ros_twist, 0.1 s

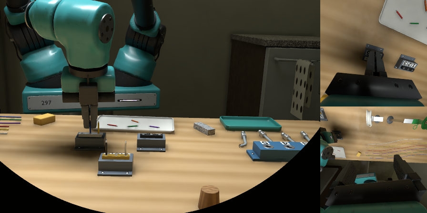R 643 -309 1145, 0 0 -100, 0 -100 0, 94. L 679 -57 875, -26 3 -97, 10 99 1, 2. Camera 1346 -107 1067, -93 27 -24, 27 96 3

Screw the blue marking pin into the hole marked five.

right_twist: {linear: {x: 0.000, y: 0.000, z: 0.000}, angular: {x: 0.00, y: 0.00, z: 0.00}}
right_gripper: {position: 0.094}
left_twist: {linear: {x: 0.001, y: 0.006, z: 0.000}, angular: {x: 0.01, y: 0.03, z: -0.49}}
left_gripper: {position: 0.000}
